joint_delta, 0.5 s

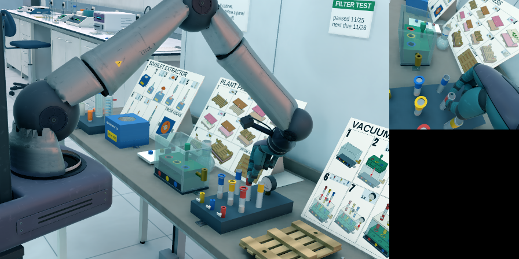R joints 21 55 -13 80 -115 -64 74, 580 -129 884, -11 25 -96, 76 65 8, 3, tips 15 34 124, 16 60 125, 7 44 70, -10 40 62, -21 40 56. Torso joints 700. Base. Camera -375 -707 1340, 74 61 -29, 65 -76 7

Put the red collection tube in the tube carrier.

R489448483503480468543497t501511497i502490497m500500494r500501495l500501496 B500500500
